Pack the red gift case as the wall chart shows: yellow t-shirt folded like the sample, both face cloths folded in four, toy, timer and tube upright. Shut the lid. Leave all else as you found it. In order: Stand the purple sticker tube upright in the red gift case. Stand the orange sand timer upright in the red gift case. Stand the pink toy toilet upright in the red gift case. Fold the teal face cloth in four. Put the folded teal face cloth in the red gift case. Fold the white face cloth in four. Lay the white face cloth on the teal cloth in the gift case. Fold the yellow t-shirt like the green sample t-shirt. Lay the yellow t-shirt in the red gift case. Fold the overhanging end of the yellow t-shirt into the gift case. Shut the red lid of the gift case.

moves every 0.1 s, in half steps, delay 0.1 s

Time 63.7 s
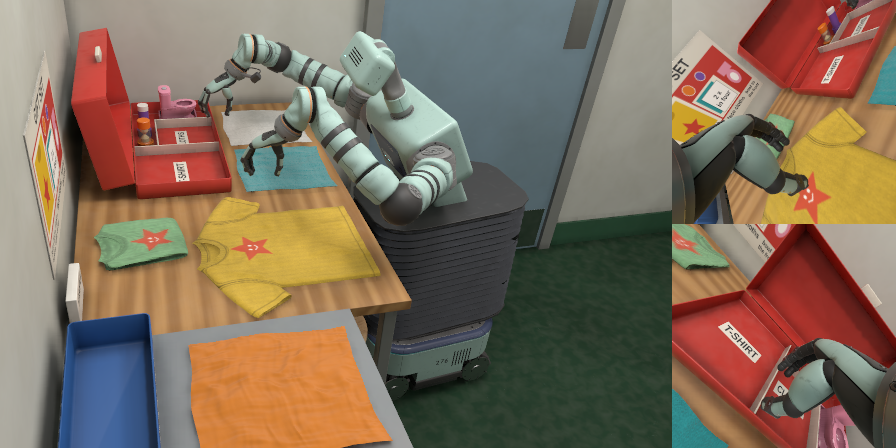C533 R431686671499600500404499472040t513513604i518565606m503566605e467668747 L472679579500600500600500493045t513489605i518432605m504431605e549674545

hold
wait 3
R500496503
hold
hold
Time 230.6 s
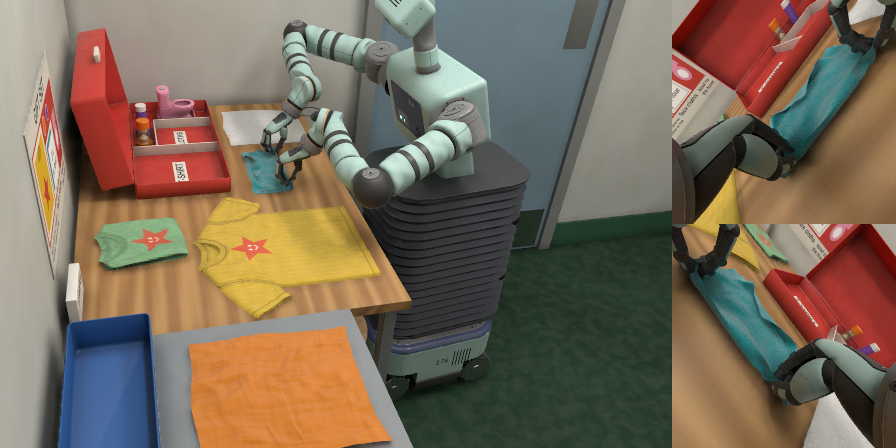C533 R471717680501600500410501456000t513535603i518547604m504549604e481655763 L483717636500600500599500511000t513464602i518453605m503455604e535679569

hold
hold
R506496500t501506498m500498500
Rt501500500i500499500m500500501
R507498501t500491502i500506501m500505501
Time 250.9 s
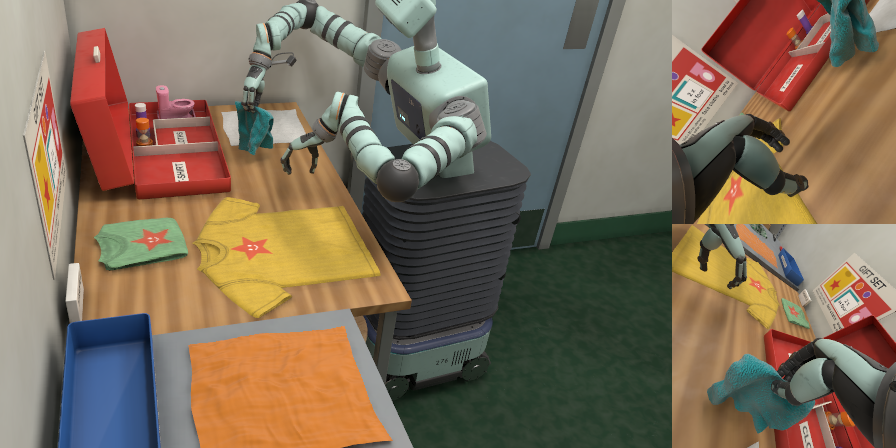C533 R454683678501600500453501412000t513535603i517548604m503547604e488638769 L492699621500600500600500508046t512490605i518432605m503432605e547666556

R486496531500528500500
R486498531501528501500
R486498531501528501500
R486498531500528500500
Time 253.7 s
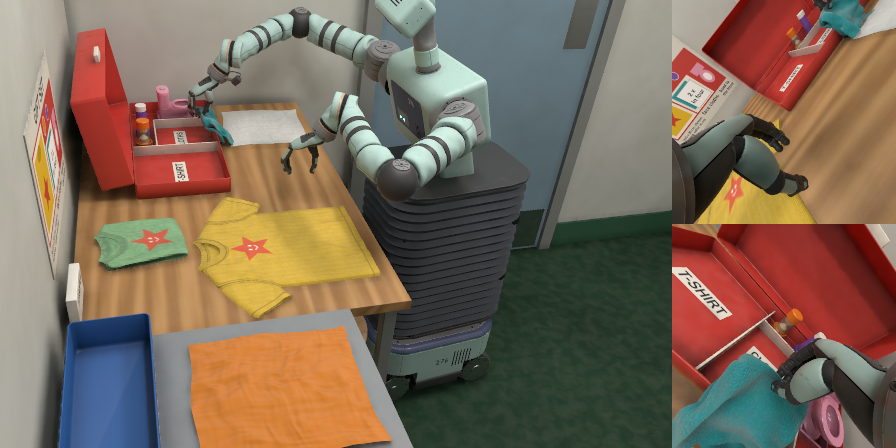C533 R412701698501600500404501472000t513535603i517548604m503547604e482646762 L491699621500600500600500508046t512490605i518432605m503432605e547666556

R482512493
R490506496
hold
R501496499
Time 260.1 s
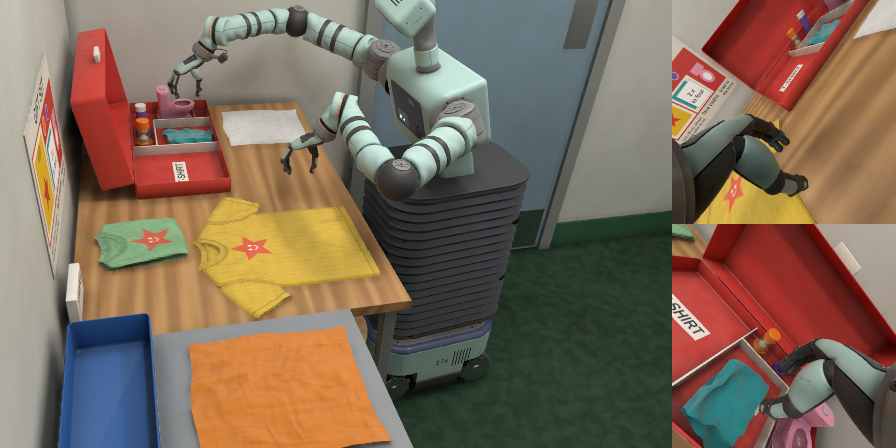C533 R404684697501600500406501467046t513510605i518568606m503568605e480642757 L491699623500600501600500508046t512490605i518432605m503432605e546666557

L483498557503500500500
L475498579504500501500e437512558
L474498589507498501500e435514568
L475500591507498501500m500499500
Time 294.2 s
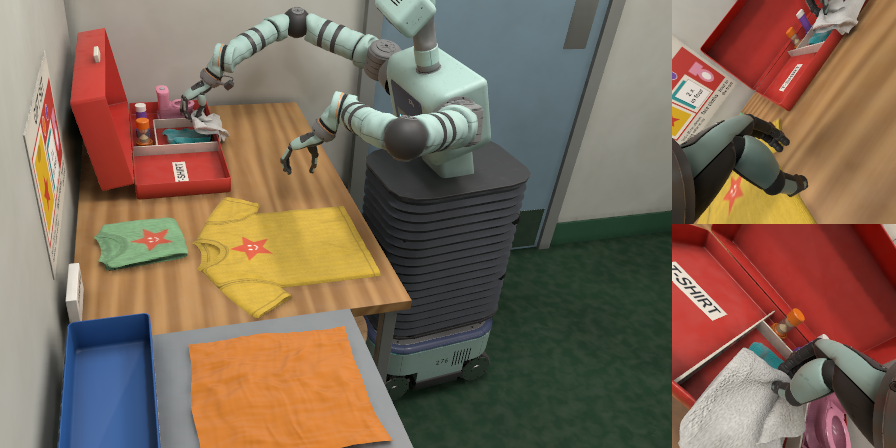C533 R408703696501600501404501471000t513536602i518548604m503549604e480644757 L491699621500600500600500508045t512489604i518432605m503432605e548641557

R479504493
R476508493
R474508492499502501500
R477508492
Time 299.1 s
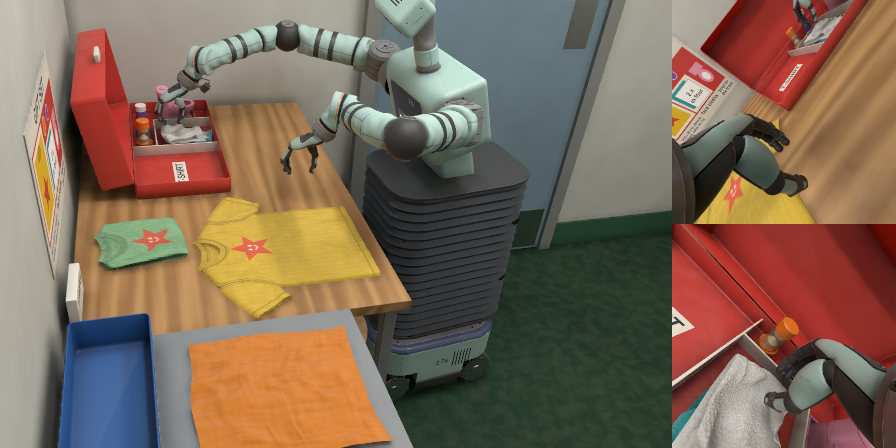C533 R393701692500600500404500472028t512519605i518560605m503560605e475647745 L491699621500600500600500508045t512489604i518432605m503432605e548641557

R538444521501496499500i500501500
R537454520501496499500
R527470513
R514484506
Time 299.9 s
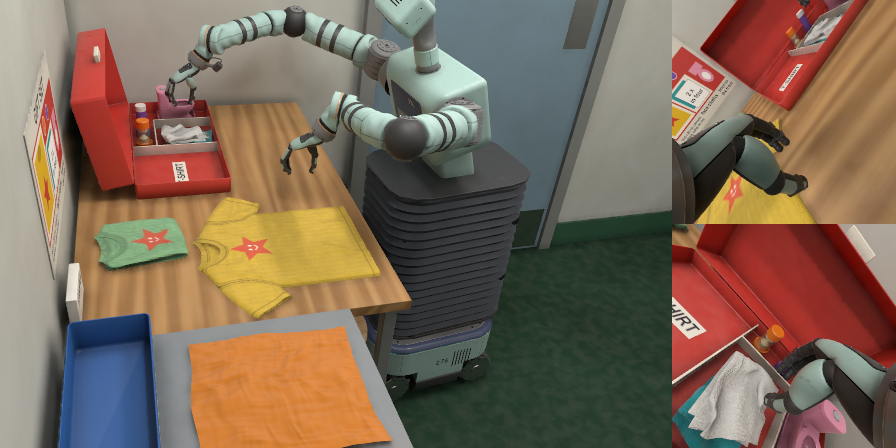C533 R401690696501600500405501469030t512518604i518561605m503561605e479641753 L491699621500600500600499508045t512489604i518432605m503432605e548641557

B499507499
B496518496
B493531493
B492543491
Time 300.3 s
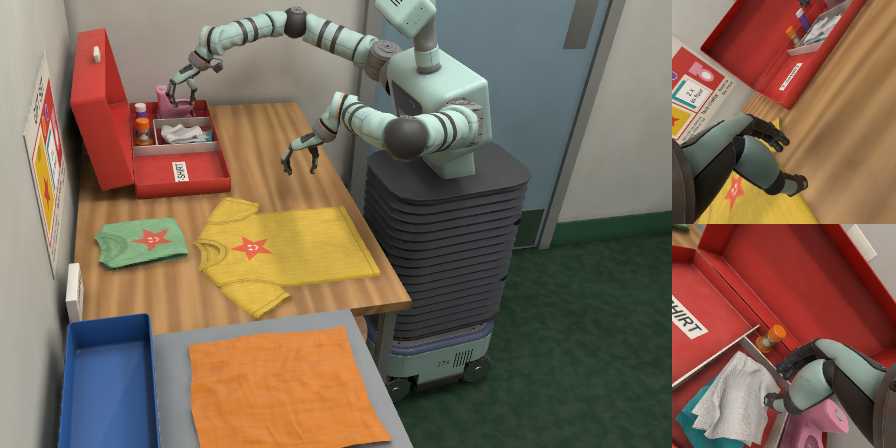C533 R403691694501600500405501470030t512518604i518561605m503561605e484641748 L493699619501600500600499507045t512489604i518432605m503432605e551641551

B490552490
B489557489
B488560488
B489559488
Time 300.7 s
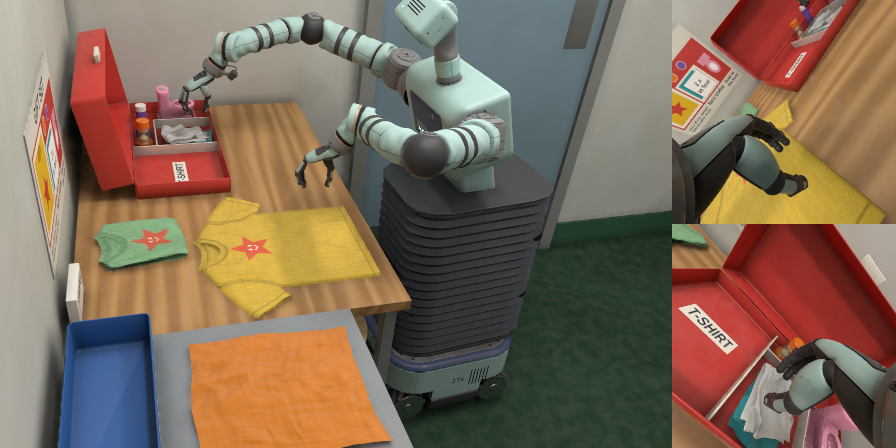C533 R417690679501600500404501473030t512518604i518561605m503561605e499641730 L505699600500600501600500504045t512489604i518432605m503432605e560641531

B489555488
B490548490
B492539492
B495528494
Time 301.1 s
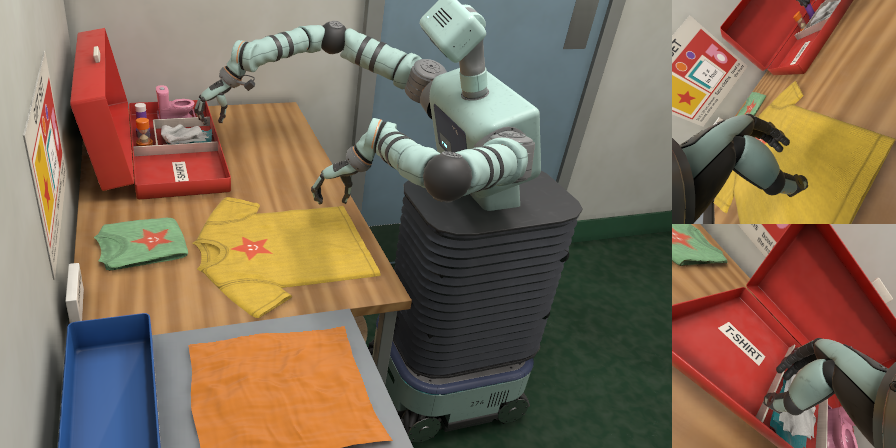C533 R430690665501600501403501476030t512518604i518561605m503561605e513641715 L515699583500600501600500500045t512489604i518432605m503432605e567641514

B497515497
hold
hold
hold
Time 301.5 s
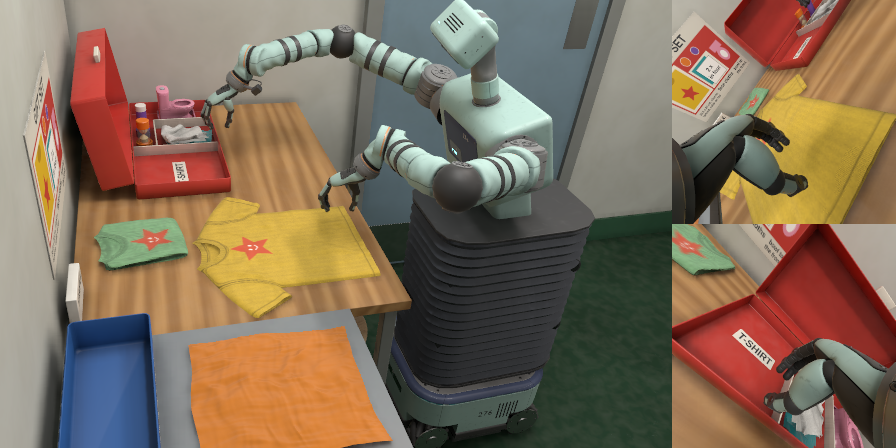C533 R433690662501600500403501477030t512518604i518561605m503561605e515642712 L517699579500600500600500499045t512489604i518432605m503432605e568641511

hold
hold
hold
hold
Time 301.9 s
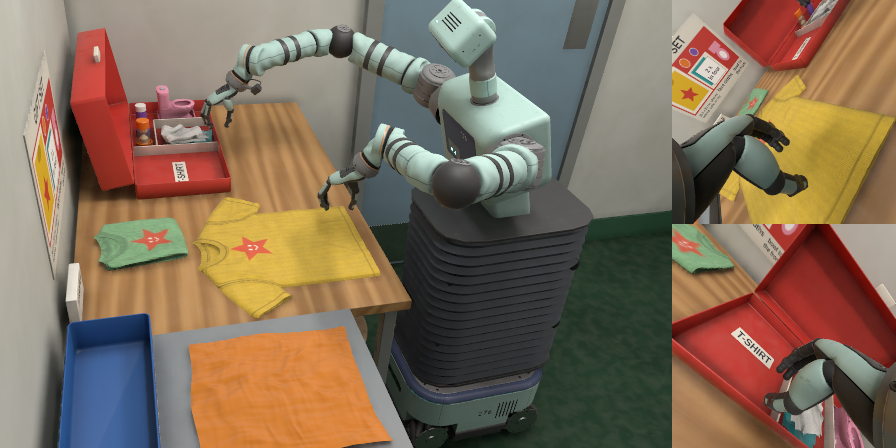C533 R433690662501600500403501477030t512518604i518561605m503561605e515641712 L517699580500600500600500499045t512489604i518432605m503432605e568641511

hold
R513496493500498500500t501499500 L504498496
R528496483t501498500i500501500m500501500 L507498487
R547496470500494500500 L511496477500498500500
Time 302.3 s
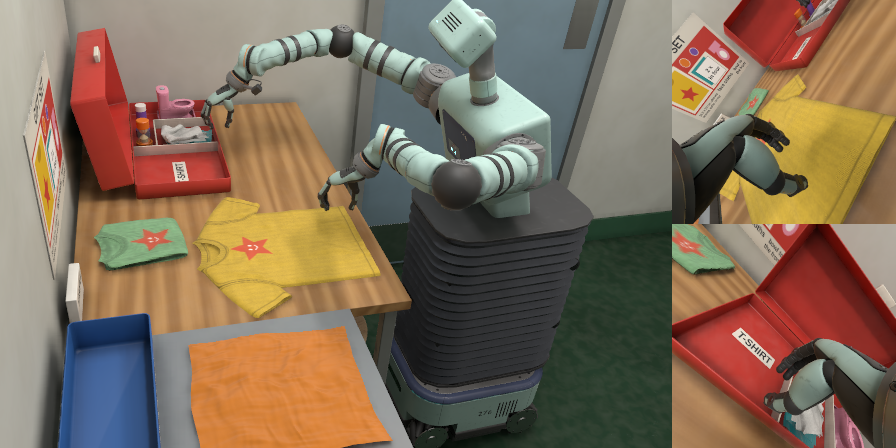C533 R434691661501600500403501476030t512518604i518561605m503561605e516641713 L517699579501600500600499499045t512489604i518432605m503432605e569642510

R561498459500492500500t500498500i500502500m500502500 L515498470
R569500453500492500500m500502500 L517500466500496500500
R573502452500490500500t500498500i500502500m500503500 L515500465
R573502452500490500500t500498500m500502500 L515500467500498500500
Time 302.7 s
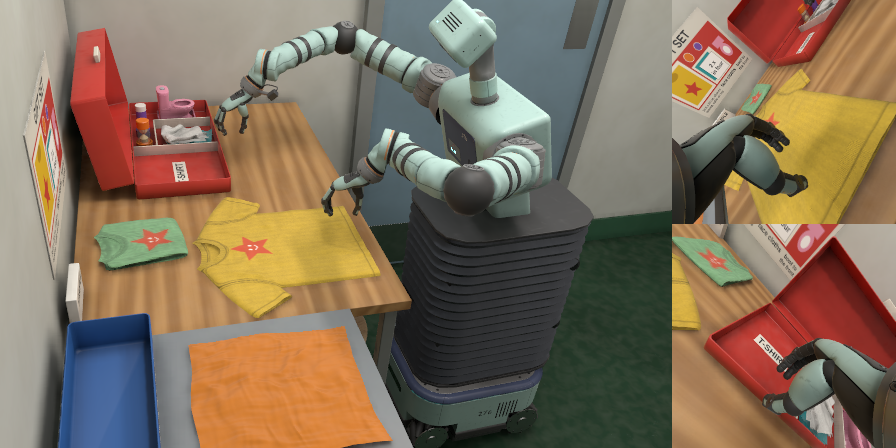C533 R447691652500600500404500471034t513516604i518563605m503563605e518639716 L520699572501600500600499501045t512489604i518432605m503432605e576642505

R572504450500490500500t500497500i500502500m500502500 L515502467499498501500t501500500
R572506450499490499500t500498500 L515504470500496500500
R573506452499490499500t500498500i500502500m500502500 L514504472500496500500
R572506453500490500500i500502500e493492484 L514504472
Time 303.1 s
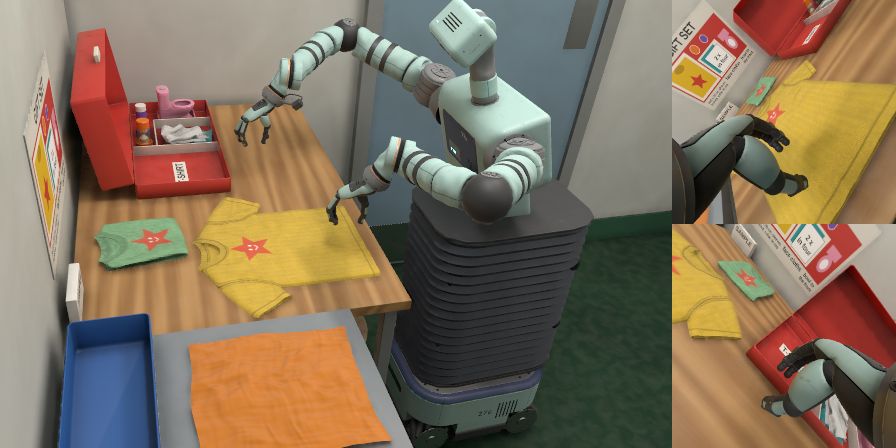C533 R463693640500600500407500463039t513514604i518565605m503565605e518638716 L523701565500600501600500504045t513490604i518432605m503432605e583642501

R570508452500490500500t500498500i500502500m500502500e490492479 L514504472500498500500t500498500i500501500m500501500
R572508450499490499500e487494473 L514504474500496500500t500499500
R572510450499490499500 L513506476
R575510447500492500500 L513506479500496500500
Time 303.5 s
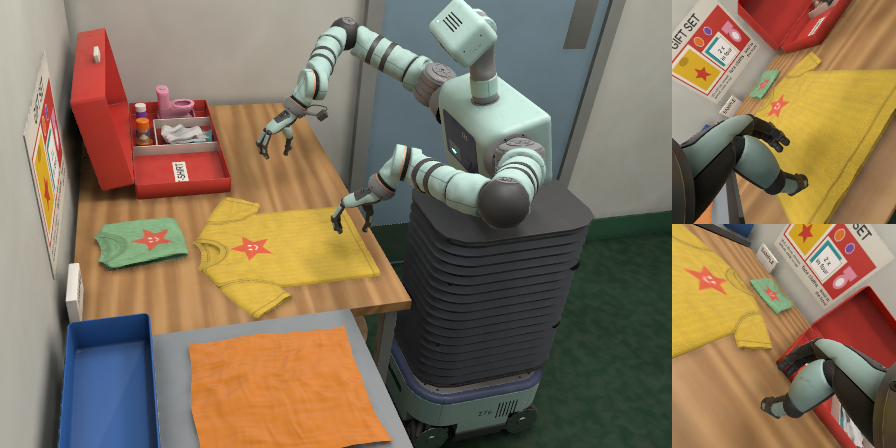C533 R479695629499600500410499456042t512512604i518566605m503567605e516636711 L525702559500600500600500506044t513489604i518433605m503432605e590643498

R579514446501494499500 L511506480
R580518444501494499500 L511506480
R580520444499492499500 L511508480
R573520449499492499500 L511510483
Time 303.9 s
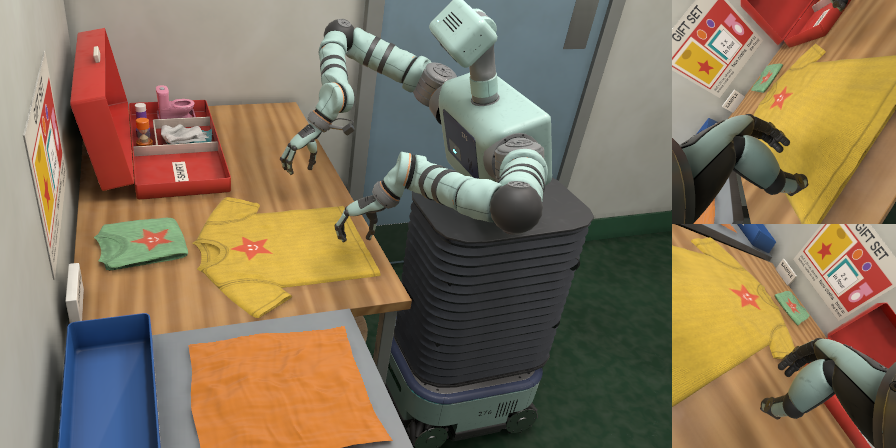C533 R494699619500600501412500452042t512512604i518567605m503567605e513635702 L527704555500600501600500507043t513489604i518433605m503433605e593643497

R565522457500492500500 L510512484
R552524467500494500500 L510514484
R541526476499496499500 L510516484
R532528481 L510518487
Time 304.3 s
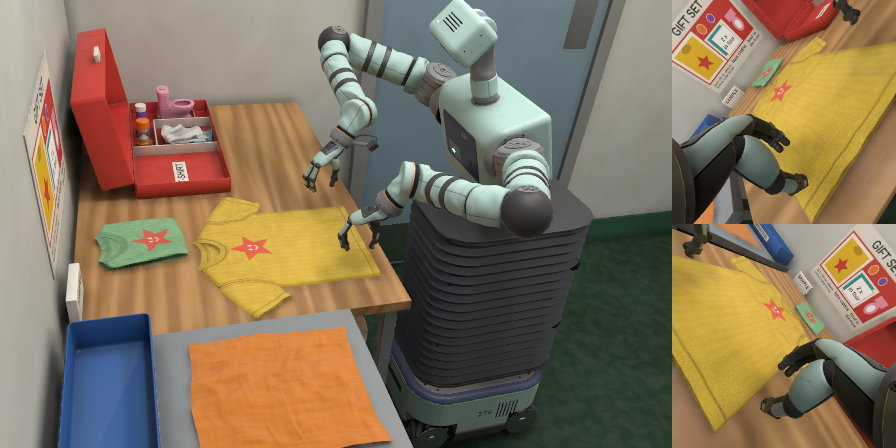C533 R509705608500600500415500447042t512512604i518567605m503567605e509638688 L529708550500600501600500507043t513489604i518433605m503433605e599645495

R527528487 L508520489
R521528493 L507520490
R516528496 L508518491
R508520497 L506512494
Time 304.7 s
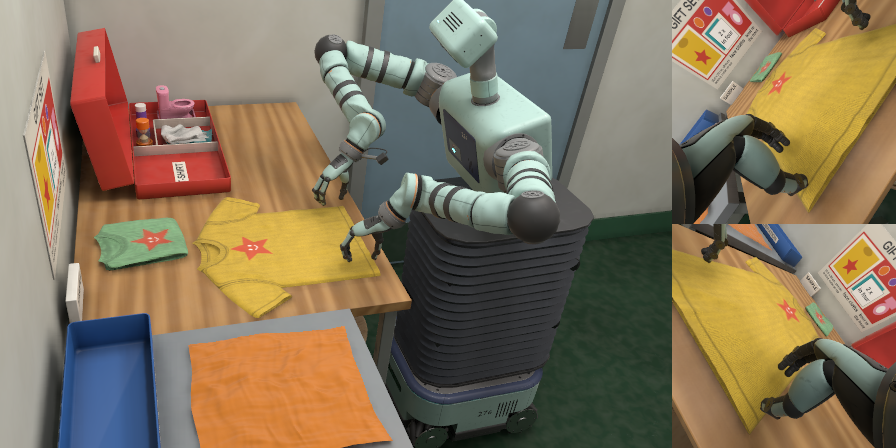C533 R514712605500600500415500447042t512512604i518567605m503567605e507642682 L531713547500600501600500507043t513489604i518433605m503433605e601647494

R504512501 L504506499
hold
L501498501
hold
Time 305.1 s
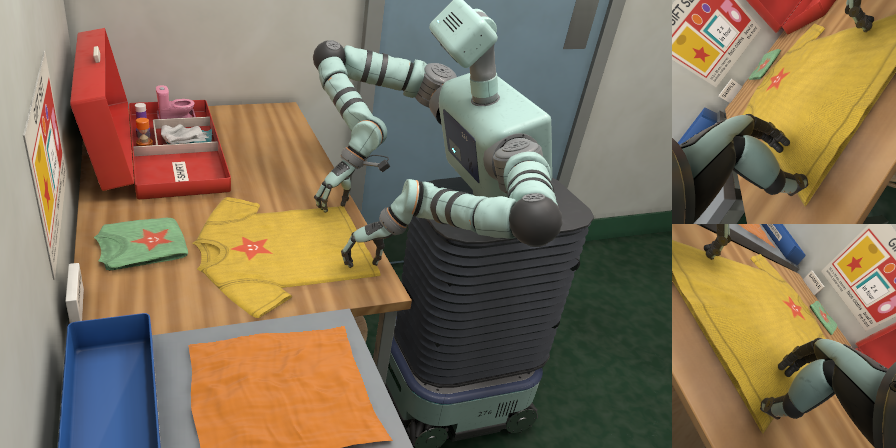C533 R515715605500600500415500447042t512512604i518567605m503567605e507644682 L531715547500600501600500507043t513489604i518433605m503433605e602647494

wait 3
R500498503 L501496504
hold
R500498503
L500498503
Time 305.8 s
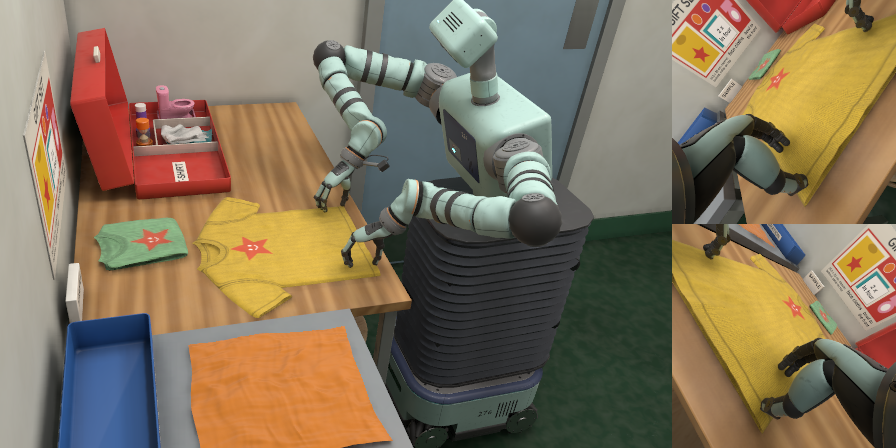C533 R514715605500600500415500447042t512512604i518567605m503567605e507644682 L531715547500600501600500507043t513489604i518433605m503433605e601647494

hold
hold
R501500501 L501498501
R501502501 L501502501
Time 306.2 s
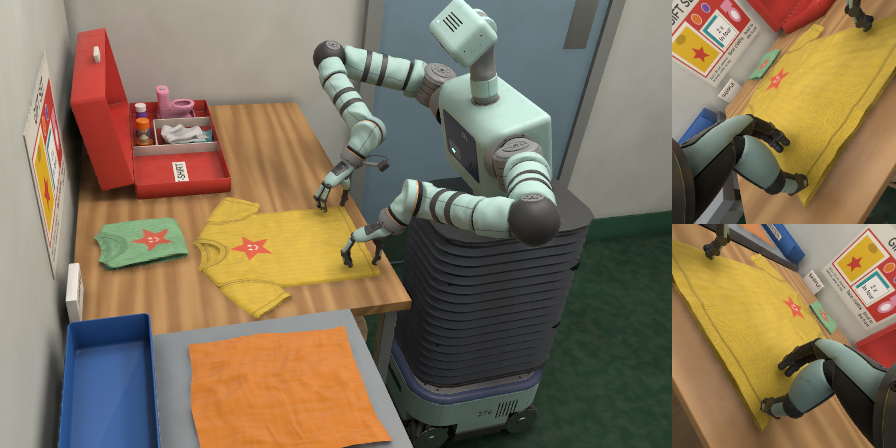C533 R514715605500600500415500447042t512512604i518567605m503567605e507644682 L531715547500600501600500507043t513489604i518433605m503433605e601647494

R501506501e500502494 L500506503
R500510503 L500508503
R500510503 L501510501
R501510501 L501510501
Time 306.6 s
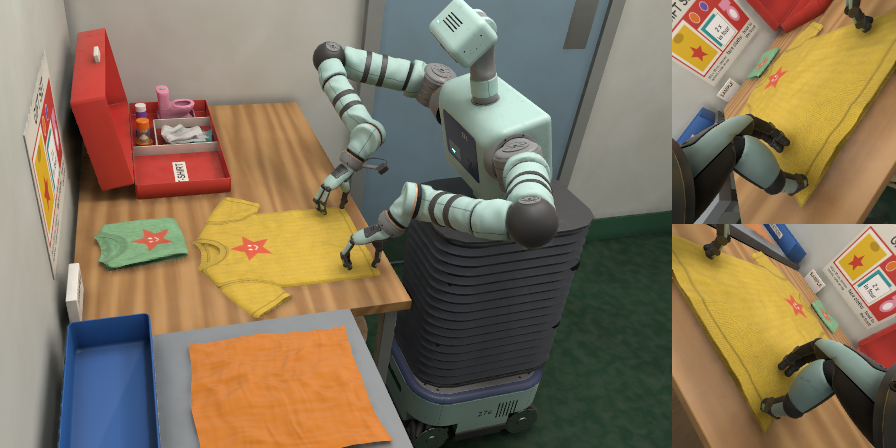C533 R514717605500600500415500447042t512512604i518567605m503567605e507645681 L531718547500600501600500507043t513489604i518433605m503433605e600649494

R501508501 L500506503
R501506501 L500504503
hold
hold
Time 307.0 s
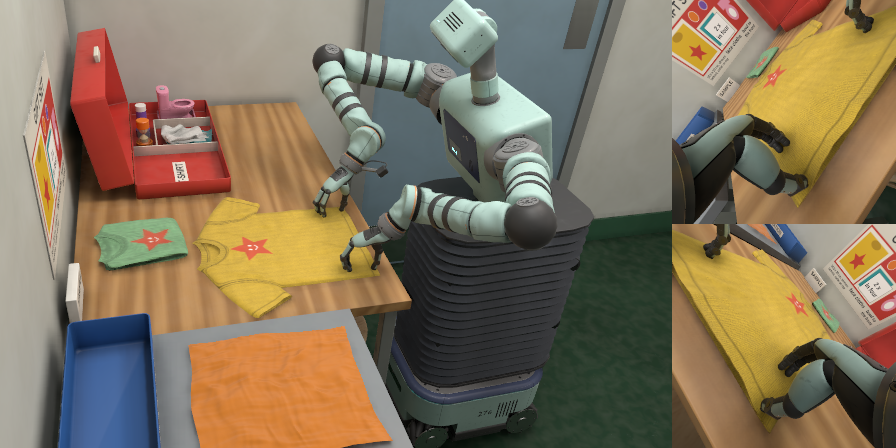C533 R514719605500600500415500447043t512512604i518567605m503567605e507646681 L531718547500600500600500507043t513489604i518433605m503433605e600650494

Rt500503500i500499500m500499500 Lt500498500i500501500m500501500
Rt501508500i500495500m500498500 Lt500492500i500505500m500502500
Rt501513498i499492499m500496499 Lt501487499i500508499m500504500
Rt501515498i499491499m500495500 Lt501485498i500509499m500505499
Rt501513497i500491498m500494499 Lt501487497i500509498m500506499
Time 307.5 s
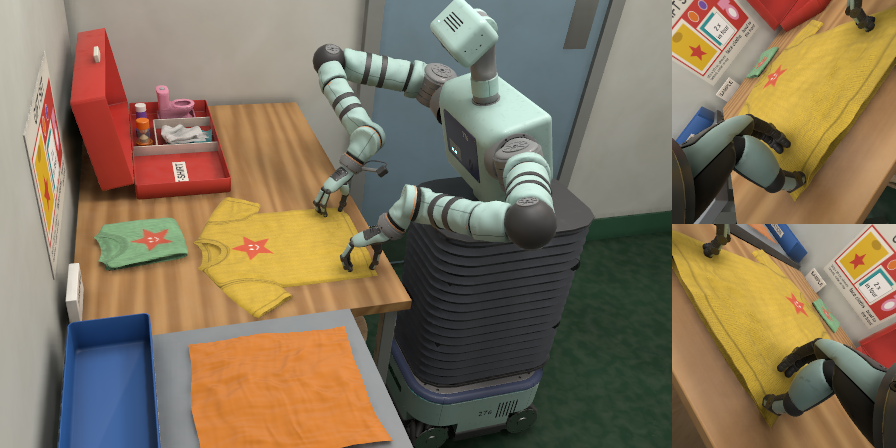C533 R514719605500600500415500447029t513521603i517561605m503564604e506646681 L531719547500600501600500507030t513480604i518439605m503436605e600650494

Rt501509498i500493499m500495500 Lt501490498i500508499m500506499
Rt500506499i500494499m500495500 Lt500493499
Rt500504500i500495500m500496500 Lt500495499i500506499m500504500
Rt500504500i500495500m500496500 Lt500496499i500505499m500504500
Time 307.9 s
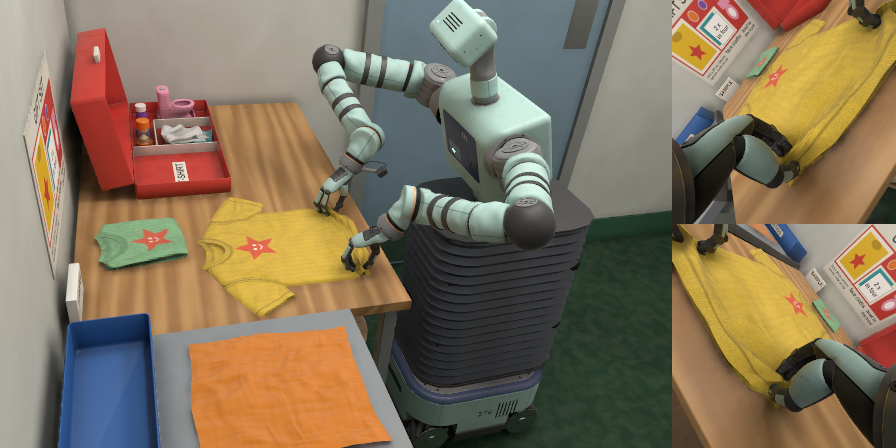C533 R514719605500600500415500447013t514530602i517554604m503558604e506646681 L531719547500600501600500507014t514471602i518446604m503442604e600650494

Rt500504500m500496500 Lt500496499i500505499m500504500
Rt500505499i500495499m500496500 Li499504499
Ri500495499m500496500 Lt500497500i499504500m500502501
Rt500504499i500495499m500496500 Lt500497500i500504500m500502500
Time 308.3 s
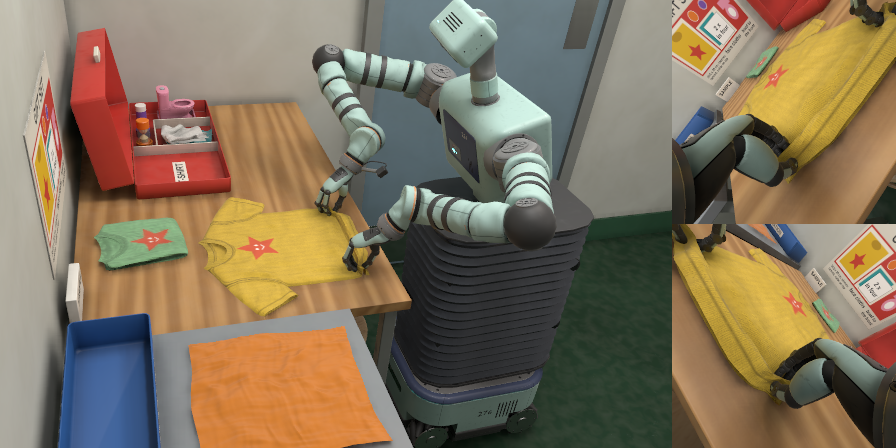C533 R514719605500600500415500447005t514534602i518550604m503554604e506646681 L531719547500600501600500507007t514467601i517450603m503446604e600650494

Rt500504499 Lm500502500
Ri500496499m500497500 Lt500496499i500504499m500503500
Rt500505499i500495499 Lt500496499i500504499m500503500
Rm500497500 Lt500496499i500505499m500503500
Lt500496499
Rt500506498i499494498m501496499 Lt500495499m500503500
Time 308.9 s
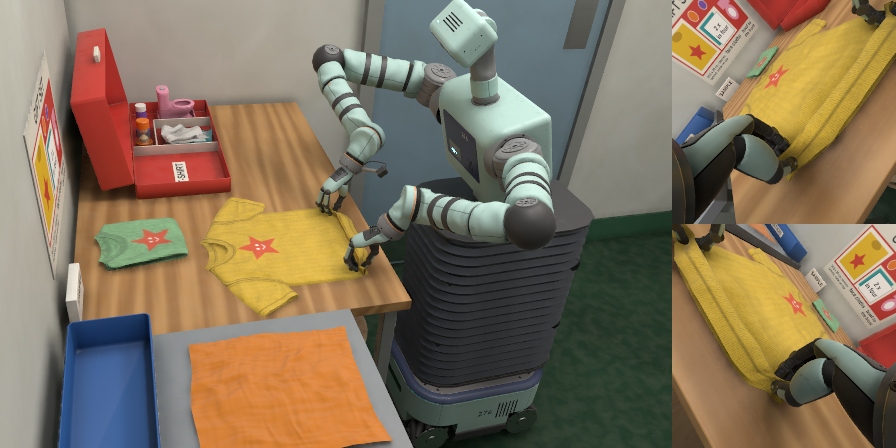C533 R514719605500600500415500447002t514535602i518549604m504550604e506646681 L531719547500600501600500507002t514466602i518452604m503450604e600650494

Li499505498
Lt500494498i499506498
Rt500507498m500497499 Lm500503499
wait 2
R501494501i500493498m500497499 L501494499
R500486503 L501486499
R499474501m500497499 L500474500t500493498
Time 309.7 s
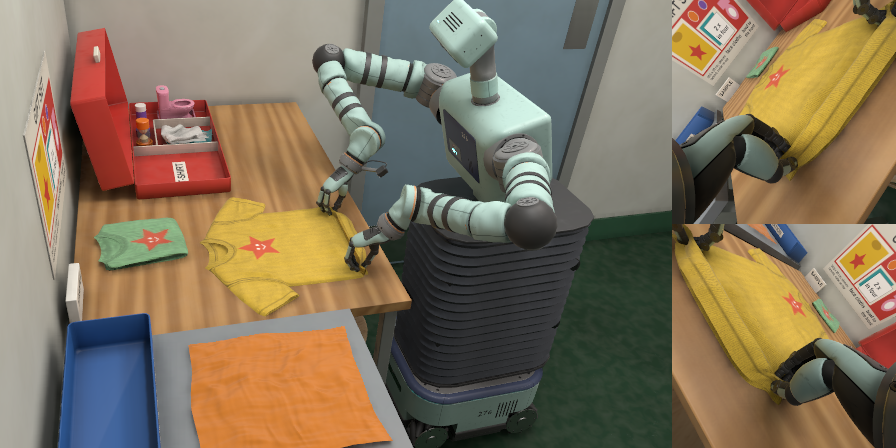C533 R514718605500600500415500447002t514535603i518549605m504549604e507645681 L531718547500600501600500507002t514466602i517452604m503451604e600649494

R500462500t500508497m500497499 L499462501
R501452501 L500452503i500507498
R500448503i499492497 L500448503
R500444503 L500444503m501503499
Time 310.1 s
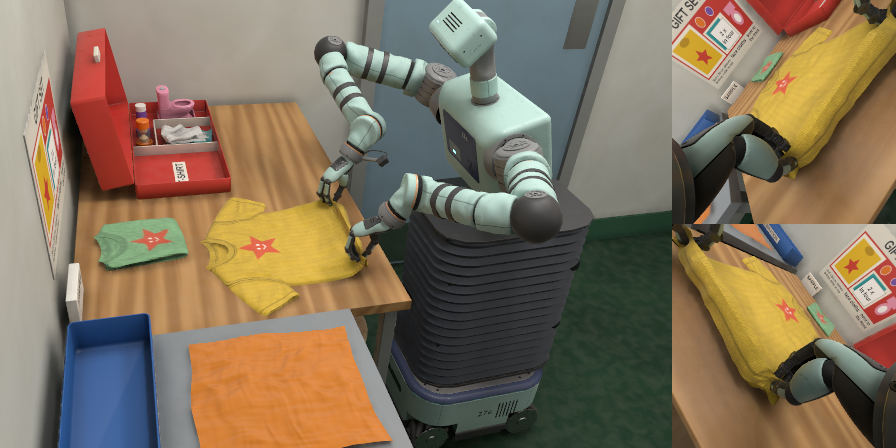C533 R513708605500600500415500447001t514535603i518549605m504549604e508639683 L530709547500600501600500507002t514466603i518452605m503451604e602645495

R499440504 L499440504
R497436509 L499434507t500492497
R497432511 L497430511e496472510
R496428513 L496428513i500508497e492472511
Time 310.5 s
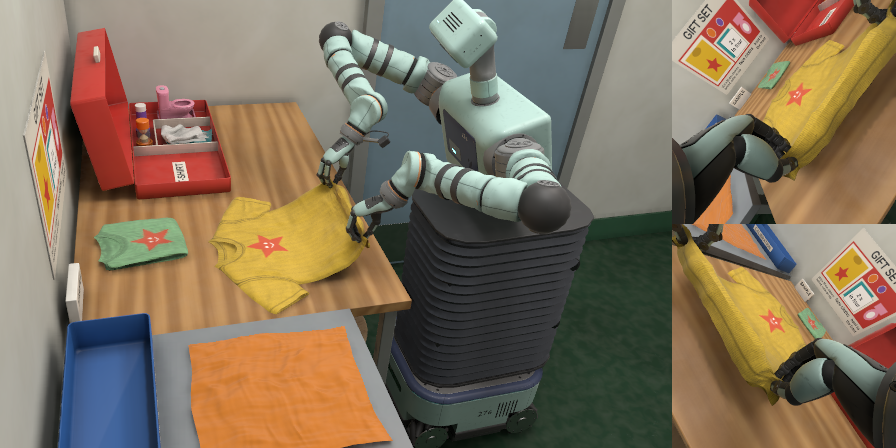C533 R512695606500600500415500447001t514535603i517549605m504549604e511630688 L530695548500600501600500507002t514466603i518452605m504452604e604639496

R497426514 L494426514e490476510
R497426514 L496426516
R496426516 L496426516t500492497
R494428517 L496426516499500499500
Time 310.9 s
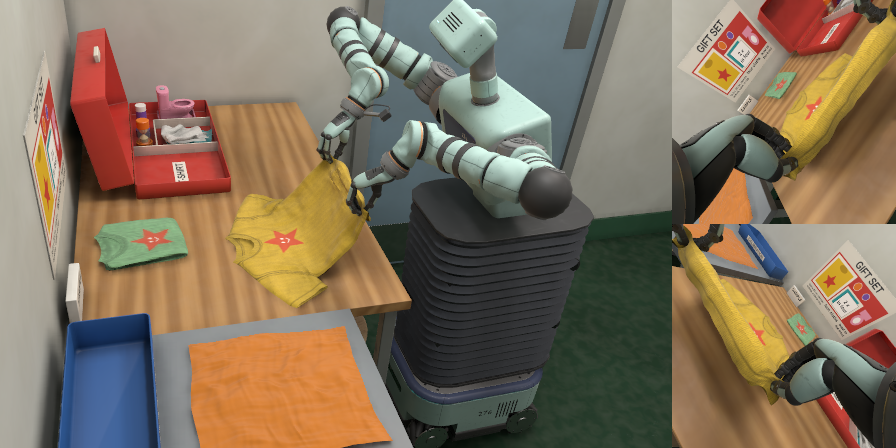C533 R511679609500600500415500447001t514535603i517549605m504549604e516622694 L528679551500600501600500507002t514466603i518452605m504452604e603633497

R496428518501500499500 L497428520
R499428521 L497430523
R502428524 L499428524501500499500
R502428527501500499500 L502426527
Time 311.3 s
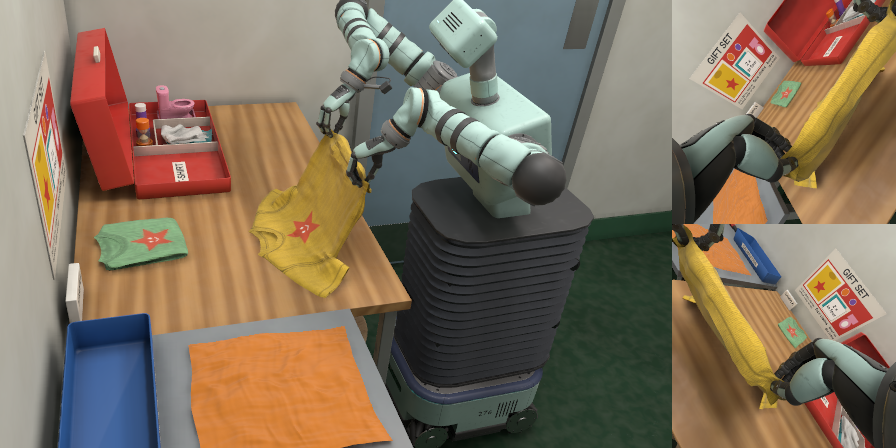C533 R511663613501600500415501447001t514535603i517549605m504549604e521616700 L527663555501600500600499507002t514466603i518452605m504452604e599628500

R503428528 L503428528499500499500
R504432530501500499500 L504432530499500499500
R504436530501500499500 L506434531500500497500
R509438528501500499500 L509438528
